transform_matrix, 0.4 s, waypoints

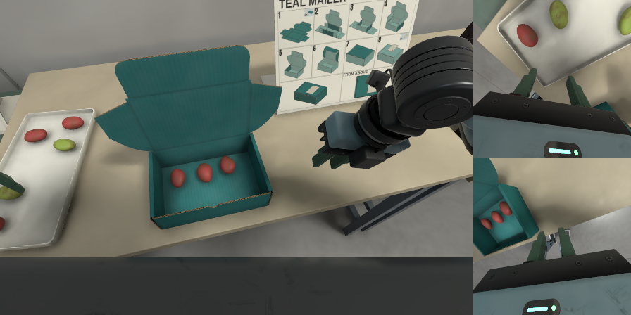R 407 -170 939, 15 18 -97, 1 -98 -18, 26. L 346 457 893, 2 1 -100, 79 -61 1, 59. Base. Camera 183 0 1298, 54 0 -84, 0 -100 0
right matrix: 0.988 0.014 0.154 0.407 -0.014 -0.984 0.178 -0.170 0.154 -0.178 -0.972 0.939; gripper: 0.026
left matrix: 0.607 0.794 0.023 0.346 0.794 -0.608 0.011 0.457 0.022 0.012 -1.000 0.893; gripper: 0.059
base: 0.000 0.000 0.000

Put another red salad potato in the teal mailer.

right matrix: 0.988 0.014 0.153 0.407 -0.014 -0.984 0.177 -0.170 0.153 -0.177 -0.972 0.939
left matrix: 0.419 0.908 -0.002 0.327 0.908 -0.419 -0.001 0.538 -0.002 -0.001 -1.000 0.873
